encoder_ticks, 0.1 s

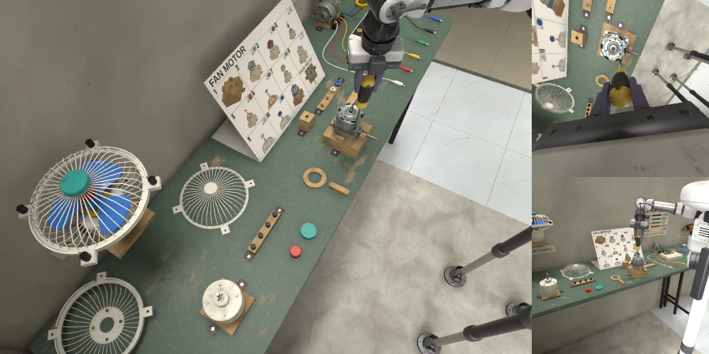R joints 58 112 -80 101 -67 95 104, 718 -30 273, 0 0 -100, -85 -53 0, 31. Torso joints 631. Base. Camera 563 596 913, 31 -39 -87, -84 -53 -6
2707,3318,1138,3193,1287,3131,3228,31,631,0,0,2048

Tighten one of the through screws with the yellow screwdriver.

2707,3322,1133,3192,1290,3126,3578,21,631,0,0,2048
